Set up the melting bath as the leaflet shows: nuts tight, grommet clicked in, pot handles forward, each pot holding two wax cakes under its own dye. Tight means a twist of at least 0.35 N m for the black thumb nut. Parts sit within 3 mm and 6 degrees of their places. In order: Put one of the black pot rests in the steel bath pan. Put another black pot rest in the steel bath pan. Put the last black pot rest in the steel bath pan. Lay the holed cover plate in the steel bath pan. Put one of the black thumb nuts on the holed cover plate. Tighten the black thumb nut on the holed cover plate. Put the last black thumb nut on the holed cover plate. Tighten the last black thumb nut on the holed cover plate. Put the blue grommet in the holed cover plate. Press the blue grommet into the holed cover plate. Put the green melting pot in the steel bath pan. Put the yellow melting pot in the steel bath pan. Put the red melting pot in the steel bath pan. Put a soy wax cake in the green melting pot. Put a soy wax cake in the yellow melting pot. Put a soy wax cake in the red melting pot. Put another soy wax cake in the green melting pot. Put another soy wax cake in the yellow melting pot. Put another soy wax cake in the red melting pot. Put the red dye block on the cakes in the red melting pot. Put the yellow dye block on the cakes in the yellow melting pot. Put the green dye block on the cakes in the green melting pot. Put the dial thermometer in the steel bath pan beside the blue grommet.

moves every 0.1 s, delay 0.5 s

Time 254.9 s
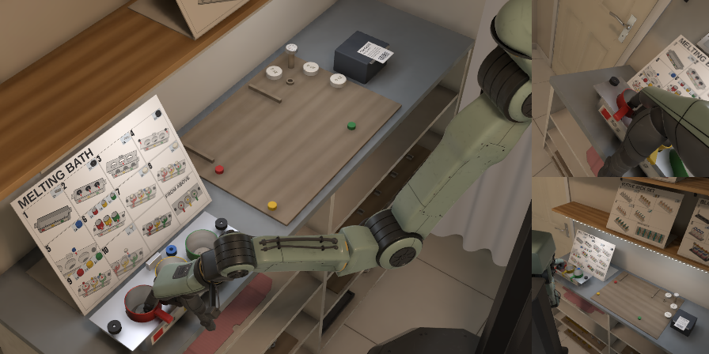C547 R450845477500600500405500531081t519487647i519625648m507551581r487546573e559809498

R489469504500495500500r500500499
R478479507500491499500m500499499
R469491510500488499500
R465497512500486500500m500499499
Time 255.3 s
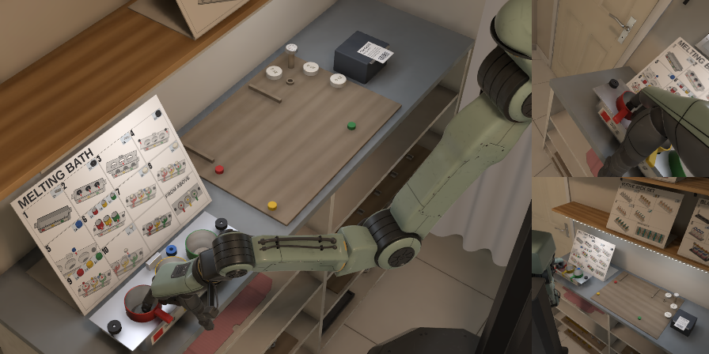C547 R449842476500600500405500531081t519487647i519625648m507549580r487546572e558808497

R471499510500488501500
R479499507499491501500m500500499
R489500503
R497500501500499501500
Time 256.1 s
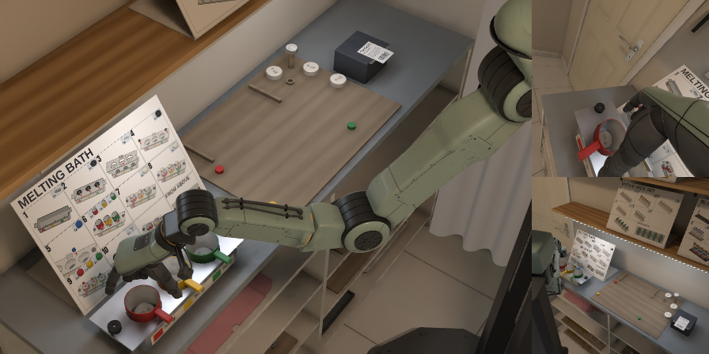C547 R432829482501600500400501506080t519487647i519625648m507548578r487545571e542798501

hold
Rt500502501i500498501m501502511r500503509
Rt501500500i500500501
hold
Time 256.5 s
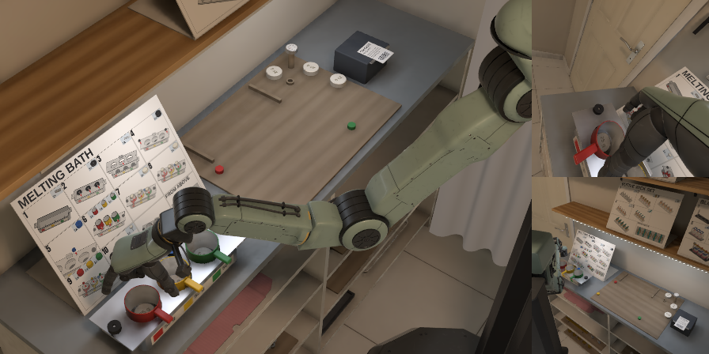C547 R431829482500600500400500505080t519487647i519625648m507549577r487545571e542798501

Rm500503504
hold
hold
hold
hold
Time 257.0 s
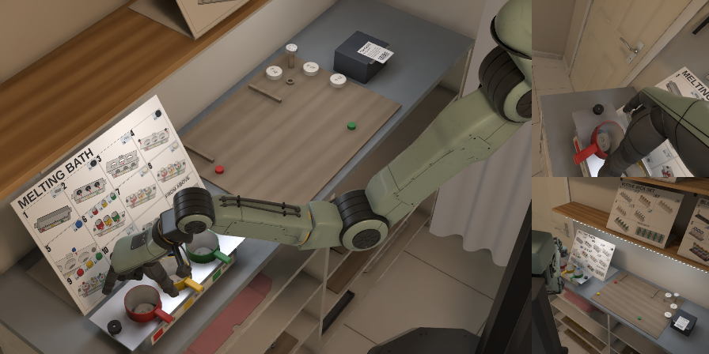C547 R431829482500600500400500505081t519488648i519625649m508550587r487548579e542798501

hold
R505496512500502500500t499505501i500496501
R511493524500504500500t499508501i500493501
R516494535500505500500t500511501i500491501
R519496543500507499500t500510500i500492499
R521498546500508499500t500507500
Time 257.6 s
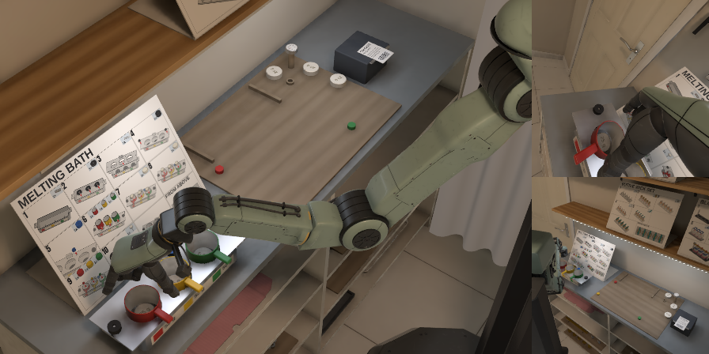C547 R431829482500600500400500505082t520487648i520624649m508553589r487548580e542798501

R521499547500508500500t500504499
R521500548500508499500t500503498i500498499
R521500548500508499500t500506500i500494500
R522500549501508499500t500509500i500490500
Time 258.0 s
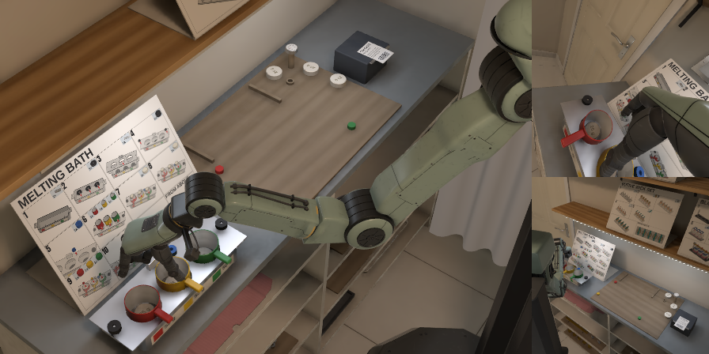C547 R437826494499600500401499511067t519496649i520611652m508553589r487548580e546801505

R522500549501508499500t500511500i500489500
R522500549501508499500t500511500i500495500
R522501549500508499500t500503500i500495500
R521500548500508500500t500503500i500496500
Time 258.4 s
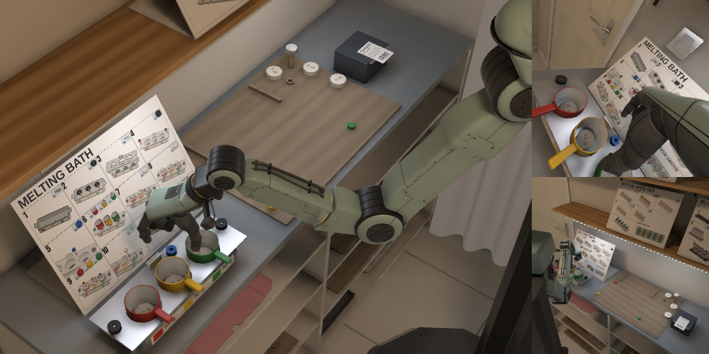C547 R447826514500600499403500524058t520504649i520608650m508553589r487548580e553807512

R521500548501509500500t500498500i500499500
R522500549501509499500t500504500i500496500m500500498r500500498
R522500548500508499500t500501500i500499500m501500500r500500501
R522500548500508500500t500501500r500500501
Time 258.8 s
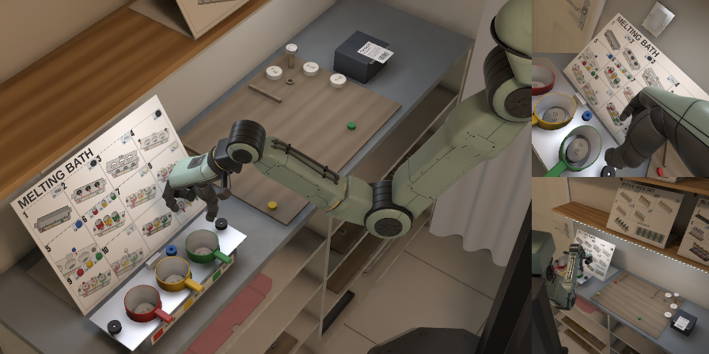C547 R457826536500600500406500535040t520516649i520597650m508553589r487548580e560811519

R522500549501508500500t500505500i500495500m500500499r500500499
R521500548501508499500t500501500i500501500m500500501r500500499
R521500548501508499500i500501500r500499500
R522500548501508500500m500500501r500500501
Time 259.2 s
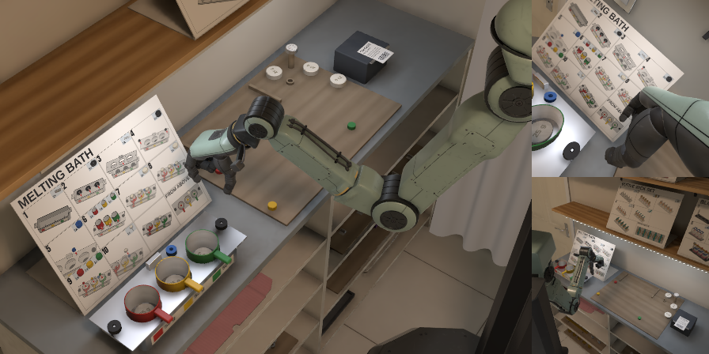C547 R467826557500600499412500547037t520517649i520594650m508553589r487548579e566813525

R522500548501508500500
R522500548500508500500
R521500549500509500500
R521500549501509499500
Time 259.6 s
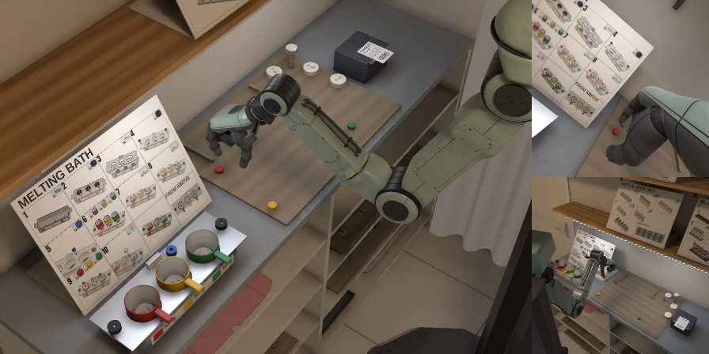C547 R477826578500600499418500557033t519520649i520592650m508552589r487548579e570813531

R522500548501508499500
R522499548501508500500
R522499548501508500500
R522500548501508500500
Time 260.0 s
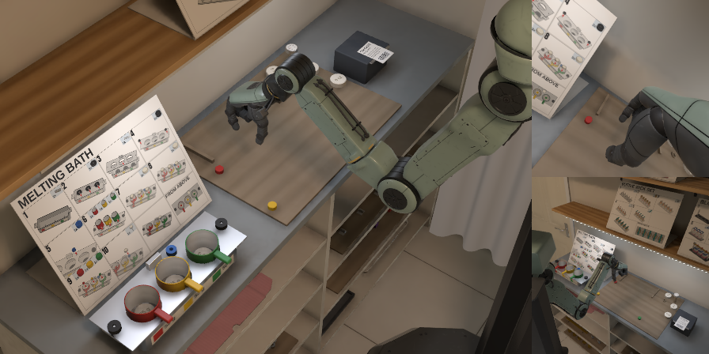C547 R487826599499600499426500567036t520518649i520593650m508553589r487548580e572813538

R522500548501508500500
R522500548501509500500
R521499548501509500500
R521499548501508500500
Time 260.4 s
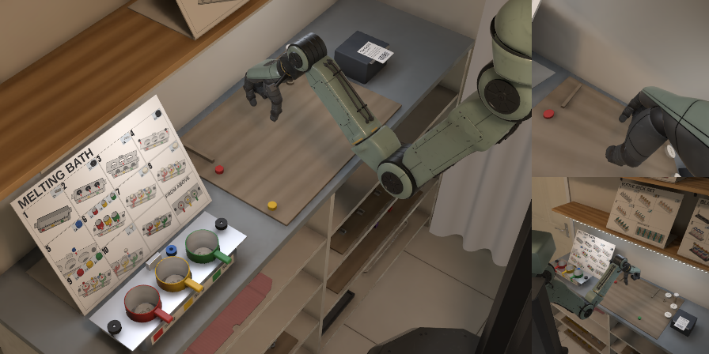C547 R497826621500600499435500576036t520518649i520593650m508553589r487548580e573811547

R522500547501508500500
R522500548501508500500
R521500548501508500500
R521500547501508500500
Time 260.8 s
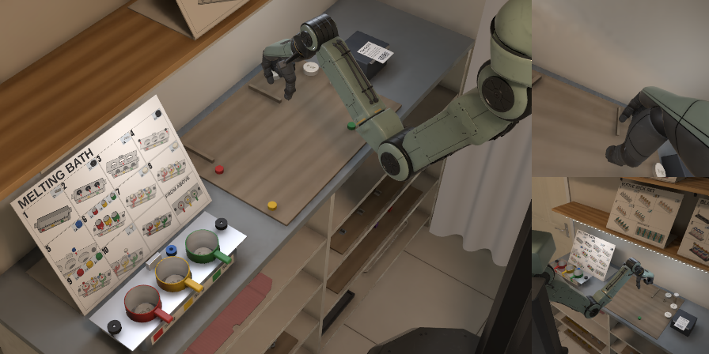C547 R508826642500600499445500583036t520518649i520593650m508553589r487548580e574807556

R521502547501508500500
R520505546501508500500
R518509542501508500500
R514512531502506500500
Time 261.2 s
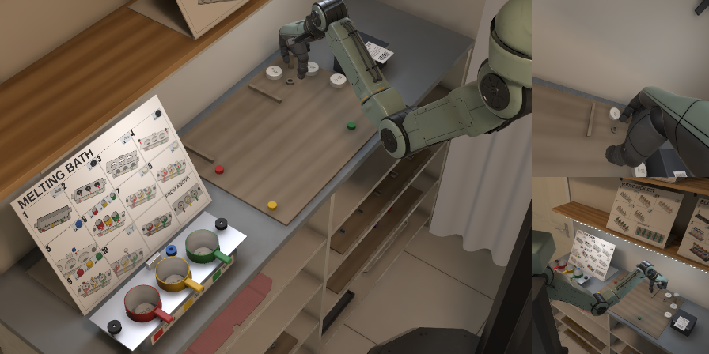C547 R518826663500600499455501589036t520518649i520593650m508553589r487548580e575801567

R509514519502503500500
R503509508
hold
R499500499
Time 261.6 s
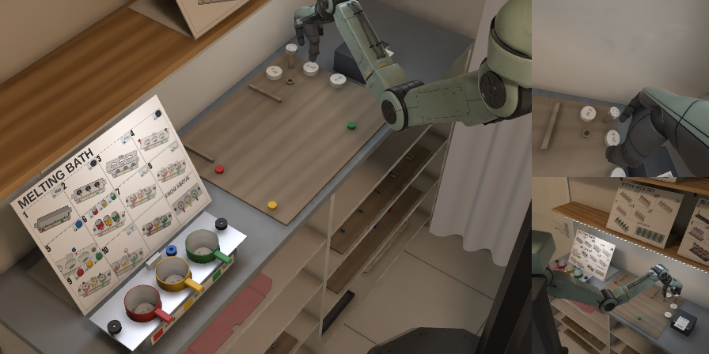C547 R527828683500600499466501594036t520518649i520593650m508553589r487548580e577792580

hold
hold
hold
hold
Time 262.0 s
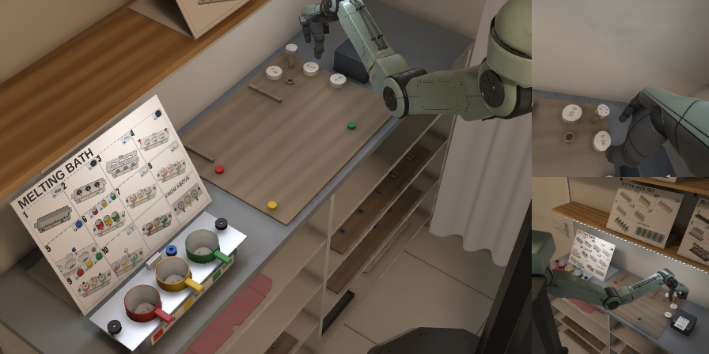C547 R531832691500600500470500595036t520518649i520593650m508553589r487548580e578787585

R498512499
R498524499
R498532500
R499533500
R500527500
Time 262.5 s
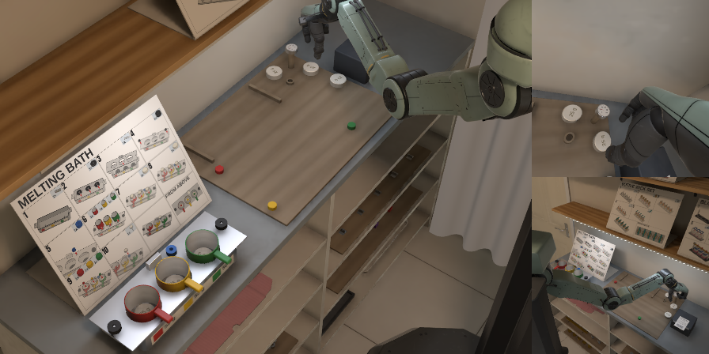C547 R531832691500600500470500595036t520518649i520593650m508553589r487548580e578788584

R500518500
R500508500
hold
hold
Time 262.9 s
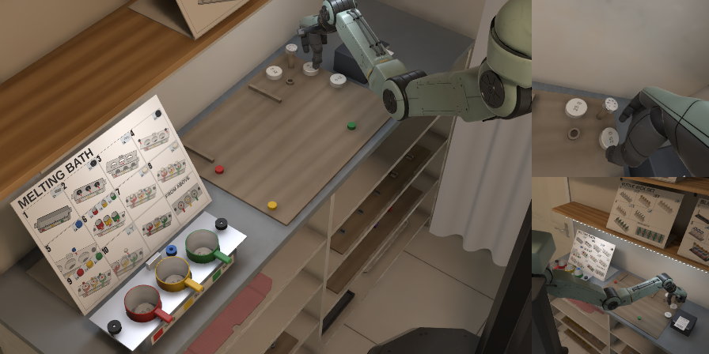C547 R530843691500600500470500595036t520518649i520593650m508553589r487548580e577788584

R500500500500501500500t500503500i500498500
Rt500506500i500495500
Rt500509500i500492500
Rt500511500i500490500
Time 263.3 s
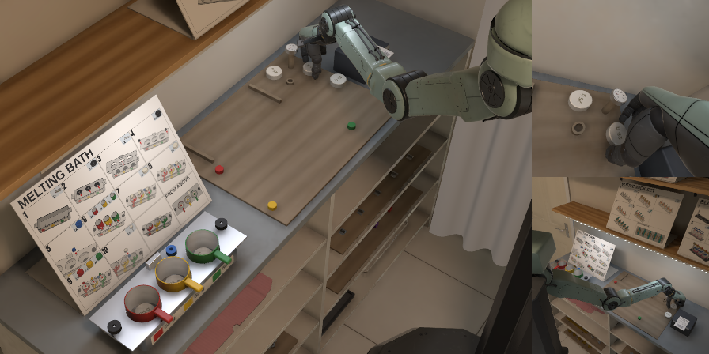C547 R530850691500600500470500595036t520518649i520593650m508553589r487548580e577788584

Rt500511500i501489500
Rt500500499i500499500
Rt500503499i500496499m500500497r500500498
Rm500500496r500500496
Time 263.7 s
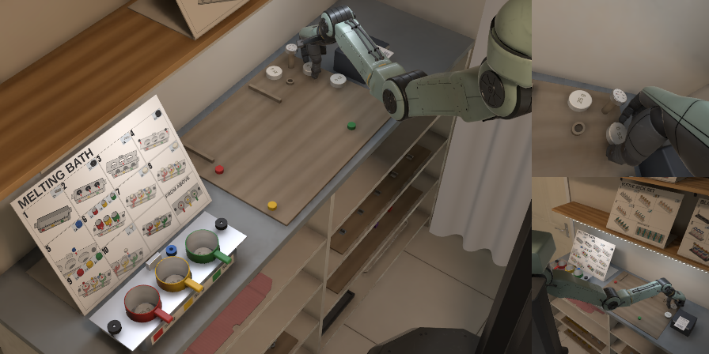C547 R530850691500600500471500596031t520522649i520590650m508553589r487548580e577788584

R500498499t501507499i501493499
R500486499m500500496r500500496
R500472498m500500496r500500497
R498461495m500500496r500500497
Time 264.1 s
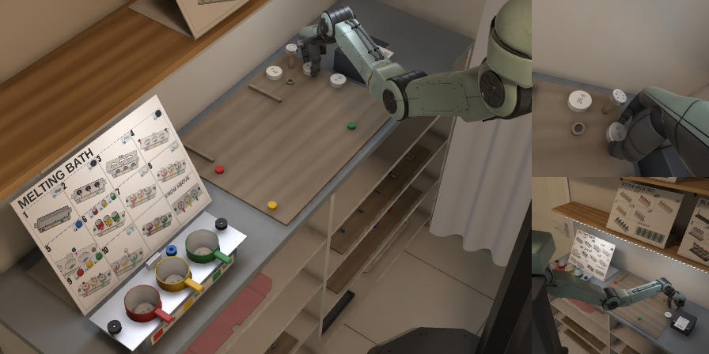C547 R530850691500600500471500596024t519526649i520586651m508552589r487548580e577788584

R495458489500499500500
R491462478m500500498r500501498
R487470466499498500500
R483483456
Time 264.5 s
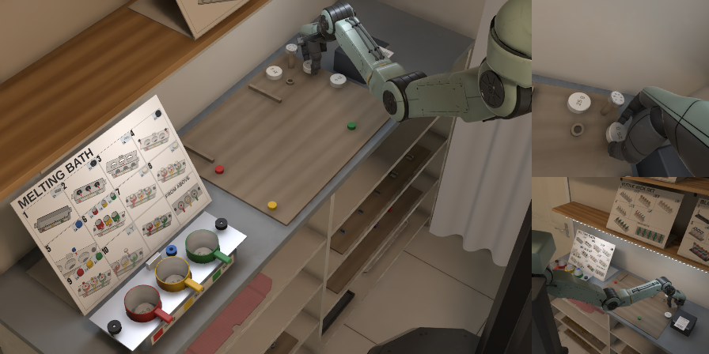C547 R530846690500600500471500596023t520527649i520585650m508553584r487548575e577788583

R481494451499498499500
R480500448499497499500
R480500448
R480501448498498500500
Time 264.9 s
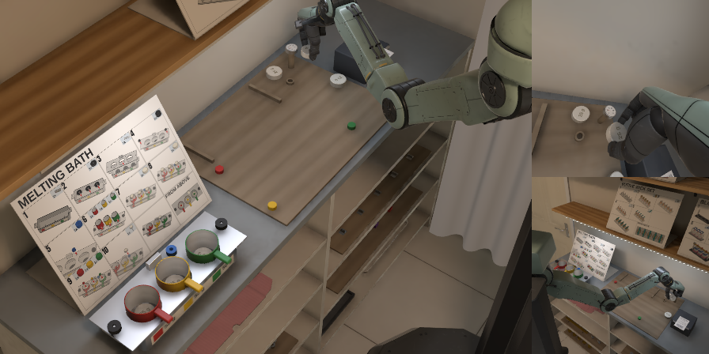C547 R527829683500600501470499595023t520527649i520585650m508553581r487549572e577791580

R481501448498497500500
R480501448499497500500
R480501449
R480501448499498499500
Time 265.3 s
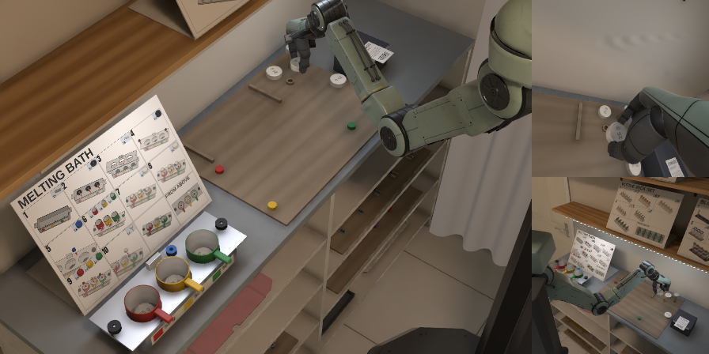C547 R519826662500600501467499594023t520527649i520585650m508553580r487549572e575800568

R480501448499497499500
R480501448499497500500
R480500448499497500500
R480500448
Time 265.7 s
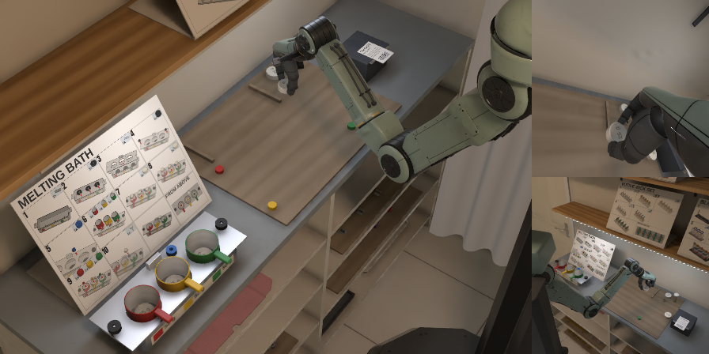C547 R510826640499600501464499593023t520527649i520585650m508553580r487549572e574807555

R480501449499498500500
R480501449499497500500
R480500449
R480500449499498500500
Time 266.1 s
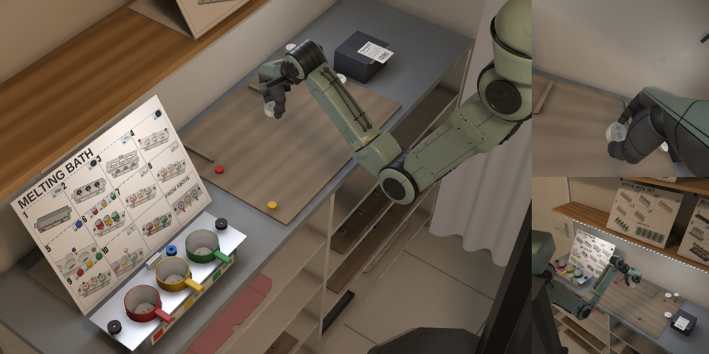C547 R501826618500600501460499592023t520527649i520585650m508553580r487549572e574812544

R480500449499497500500
R481500449499497500500
R481500449499497500500
R481500449
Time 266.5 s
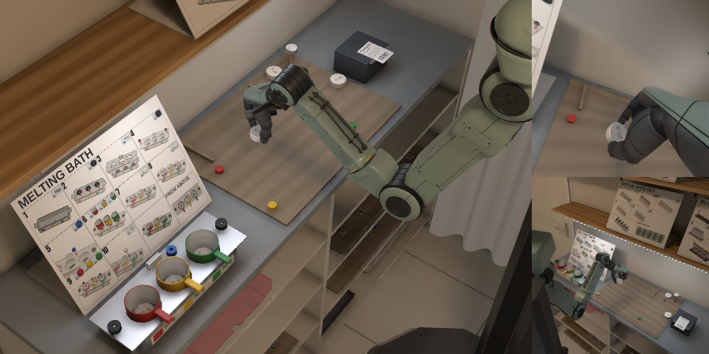C547 R492826595500600501457499590023t520527649i520585650m508553580r487549572e573814534

R480500449499498500500
R480500449499497499500
R481500450499497499500
R481500450499498500500
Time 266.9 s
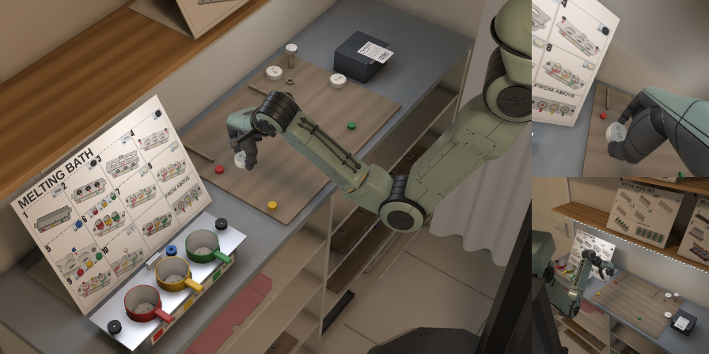C547 R483826573500600501454499589023t520527649i520585650m508553580r487549572e571815526

R481500449499498501500
R481501450500497500500
R482502453500497500500
R486506463
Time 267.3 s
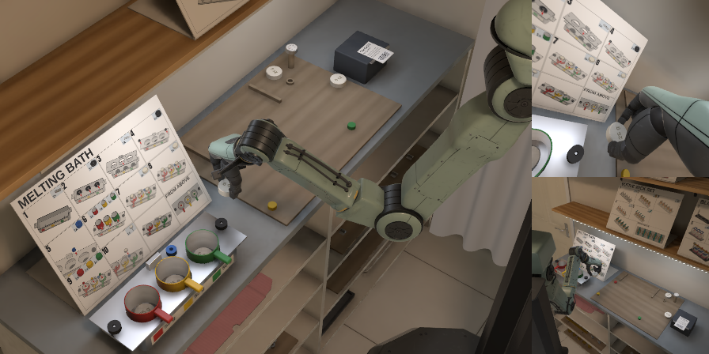C547 R474826550500600501451500587023t520527649i520585650m508553580r487549572e566813519

R491509476499499500500
R496506489
hold
hold
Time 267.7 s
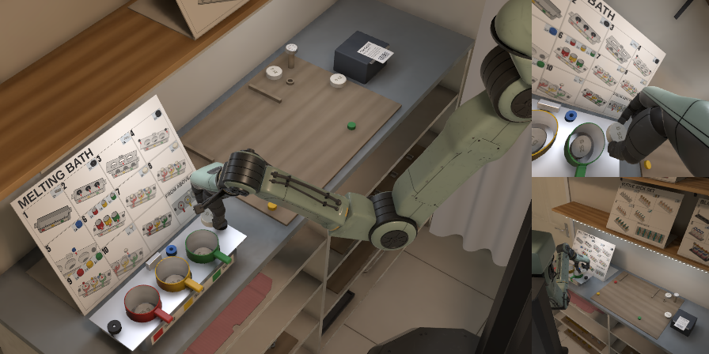C547 R465827529500600501448499585023t520527649i520585650m508553580r487549572e560811511

hold
hold
hold
R500500500
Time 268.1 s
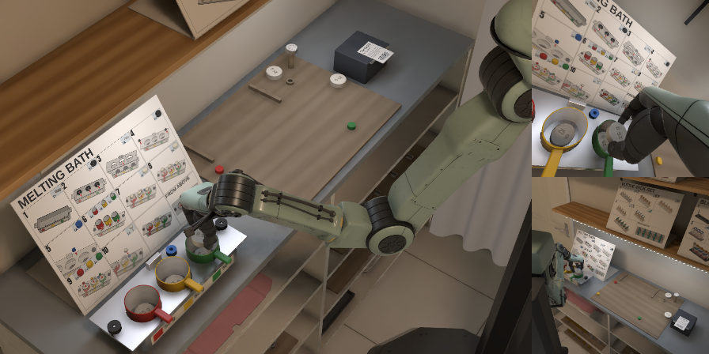C547 R461829519500600501447500585023t520527649i520585650m508553580r487549572e558809507

hold
hold
R499505500
R497508501
R498506501
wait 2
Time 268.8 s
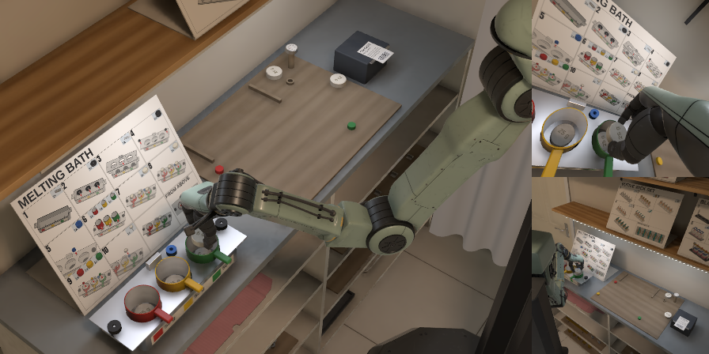C547 R461829520500600500447500585023t520527649i520585650m508553580r487549572e558809507

hold
Rt501503500i500497500
Rt500501500i500499500
Rt500499500i500501500
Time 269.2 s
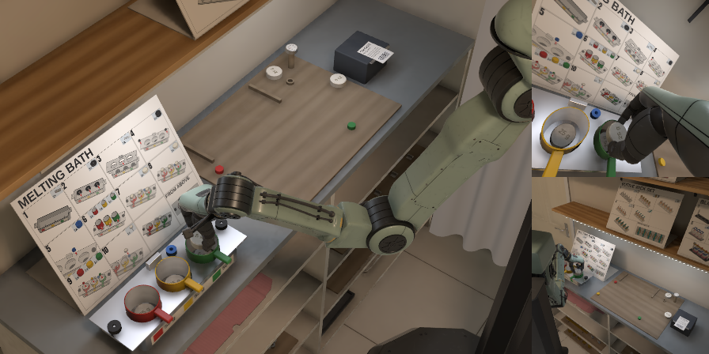C547 R460832520500600500447500585023t520527649i520585650m508553580r487549572e558809507

hold
Rt500499500i500501500
Rt500499500i500501500
Rt500495500i500505500m500500501
Rt500492500i500508500m500500504r500499504
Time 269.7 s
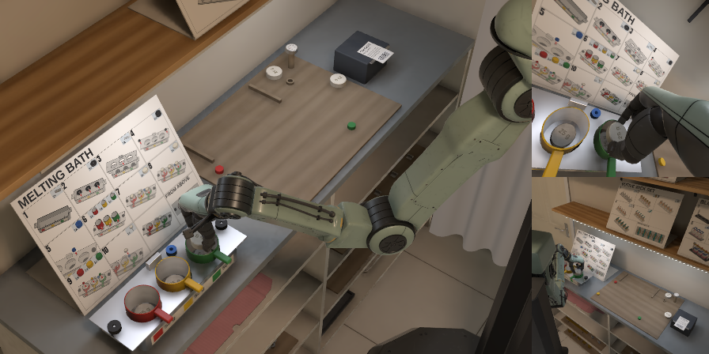C547 R460832520500600500447500585024t520526649i520586651m508553580r487549572e558809507

Rt500491500i500509500m500500507r500499506
Rm500500507r500499506
Rr500500504
Rm500500503
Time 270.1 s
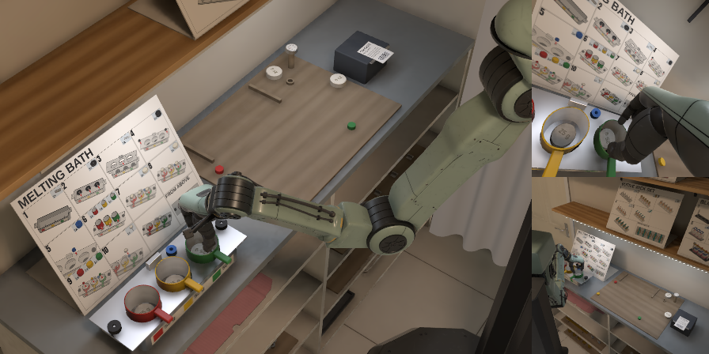C547 R460832520500600500447500585026t520525649i520587651m508553580r487549572e558809507

Rr500500502
Rr500500501
hold
hold
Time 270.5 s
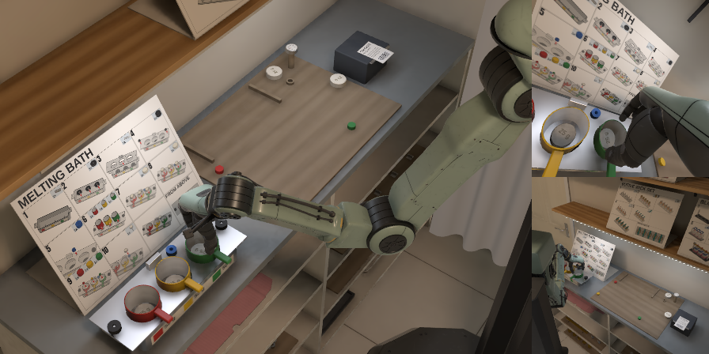C547 R460832520500600500447500585039t520516649i520596651m508552587r487548578e558809507

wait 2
R504496494500499501500t500497500i500504500
R509493488501498501500t500493500i500507500
R513495483502497501500t500490500i500510500
R515499479502496501500t500489500i500511500
R515500478502496501500t500489500i500511500
R514502479502497501500t500488499i500511499
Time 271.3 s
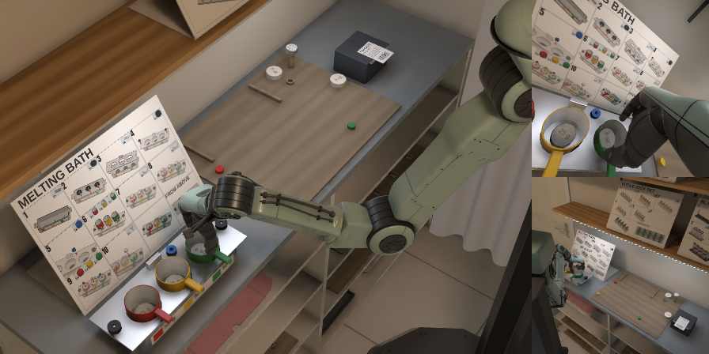C547 R460831519500600500447500585040t520515649i520597651m508552590r487548580e558809507

R511506485501498501500t500488500i500511499
R507510491500498500500t500489499i500510498
R502507496t500492499i500507498
Ri500503499
